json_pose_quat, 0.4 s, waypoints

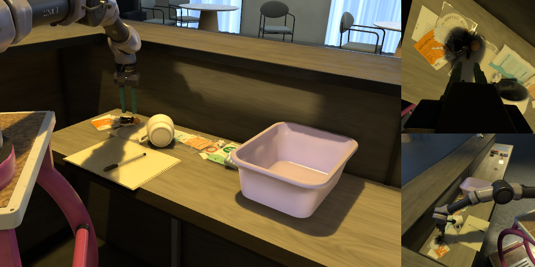R 502 665 72, 2 8 -100, 94 -33 0, 26. Camera 461 -627 539, 21 89 -40, 98 -21 4
{"arm": {"position": [0.502, 0.665, 0.072], "rotation": [0.025, -0.816, -0.577, -0.032], "gripper": 0.026}}

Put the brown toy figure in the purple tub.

{"arm": {"position": [0.504, 0.669, 0.020], "rotation": [0.027, -0.816, -0.577, -0.035]}}
